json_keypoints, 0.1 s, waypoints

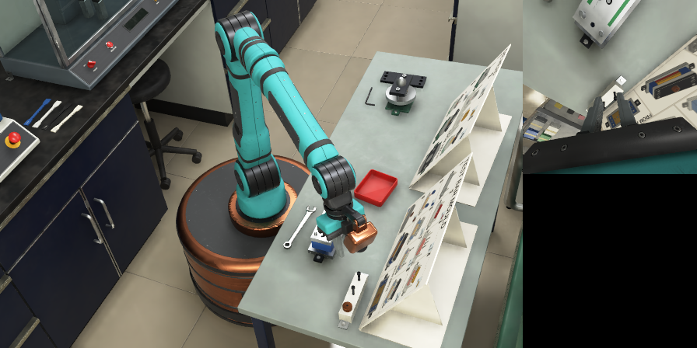R 643 -278 120, 15 -6 -99, 33 95 0, 25. Camera 1250 -1071 1370, -53 49 -69, 75 64 -13
{"arm": {"points": [624.5, -271.2, 238.0, 635.5, -299.2, 119.7, 650.2, -256.8, 119.5]}}

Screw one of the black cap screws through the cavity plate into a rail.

{"arm": {"points": [692.9, -323.8, 232.1, 696.7, -345.7, 112.1, 692.6, -301.0, 112.2]}}
